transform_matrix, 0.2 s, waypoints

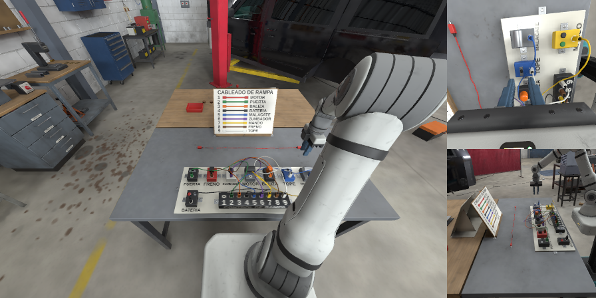R 493 -238 1044, -2 1 -100, -100 0 2, 24. Base. Head 0 46. Camera 4 150 1561, 70 0 -72, 0 -100 0
matrix: -0.004 -1.000 -0.017 0.493 -1.000 0.003 0.008 -0.238 -0.008 0.017 -1.000 1.044; gripper: 0.024
base: 0.000 0.000 0.000
head: -0.001 0.801

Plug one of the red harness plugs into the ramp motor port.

matrix: 0.004 -1.000 -0.007 0.560 -0.953 -0.001 -0.302 -0.262 0.302 0.008 -0.953 1.045
